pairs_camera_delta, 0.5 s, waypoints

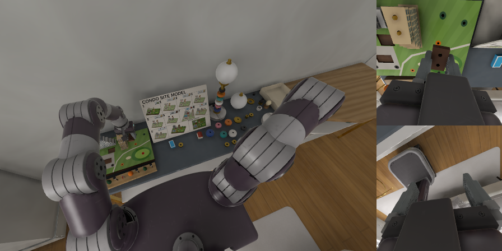R 299 203 748, 0 55 84, 100 -7 4, 94. L -342 66 861, 1 55 84, 98 -16 9, 31. Base. Camera 874, 0 -55 -83

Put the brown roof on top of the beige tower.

R: position x=+0 y=+0 z=+0 | L: position x=-86 y=-30 z=+7 rotation rx=+0.1 ry=-5.8 rz=-7.7 grip=-31 | base forward=+0 left=+0 turn_left=+0.0
